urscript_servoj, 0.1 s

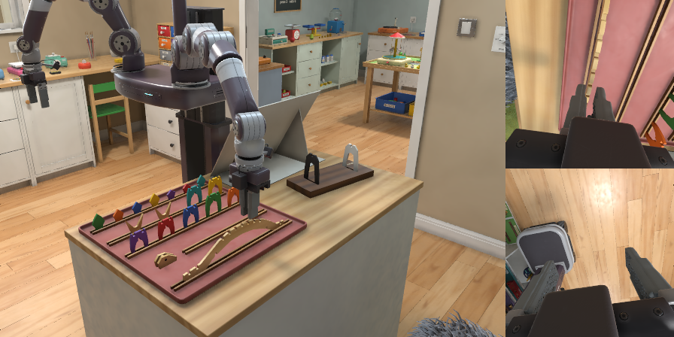R joints 43 22 28 103 0 27 -43, 323 -432 198, 0 0 -100, 0 -100 0, 94. L joints 64 70 10 50 0 51 -65, 295 678 107, 0 -1 -100, 0 -100 1, 14. Torso joints 782. Base. Camera 1031 1374 650, -67 -63 -39, -68 73 0
servoj([0.7499, 0.3896, 0.4852, 1.7969, -0.0003, 0.4710, -0.7498]) # right
rq_move(0) # right
servoj([1.1241, 1.2159, 0.1712, 0.8659, 0.0032, 0.8955, -1.1279]) # left
rq_move(218) # left
set_torso([0.782])
set_base([0.000, 0.000, 0.0000])

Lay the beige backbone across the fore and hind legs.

servoj([1.1245, 1.2411, 0.1732, 0.8520, 0.0032, 0.8824, -1.1283]) # left
